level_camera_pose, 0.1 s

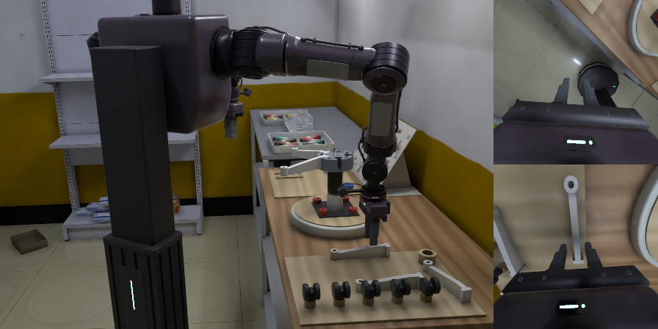R 339 621 1234, 0 100 0, -5 0 100, 35. L -71 414 1676, 0 100 0, 59 0 -81, 25. Base. Camera 693, -1 30 95, 100 3 0
R585655559500600500495500600035 L482604669500600500559500419025 B500500500

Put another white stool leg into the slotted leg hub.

R585656559
